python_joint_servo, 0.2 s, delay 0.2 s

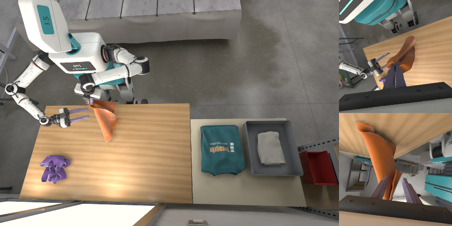R joints 79 46 -100 94 -15 56 79, 398 -7 203, -30 92 -25, -95 -31 0, 51. L joints 120 48 -87 103 -52 88 -126, 397 118 384, 0 -41 -91, 14 90 -40, 4. Torso joints 378. Base. Camera 844 684 1316, -36 -8 -93, 0 100 -8
right.servo_j([1.386, 0.803, -1.738, 1.636, -0.267, 0.981, 1.384])
right.gripper.move(0.051)
left.servo_j([2.089, 0.835, -1.516, 1.800, -0.909, 1.536, -2.199])
left.gripper.move(0.004)
torso.move(0.378)
base.move(0.000, 0.000, 0.000)

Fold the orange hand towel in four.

right.servo_j([1.379, 0.721, -1.731, 1.588, -0.266, 1.011, 1.383])
left.servo_j([2.088, 0.836, -1.515, 1.800, -0.908, 1.536, -2.203])
left.gripper.move(0.000)
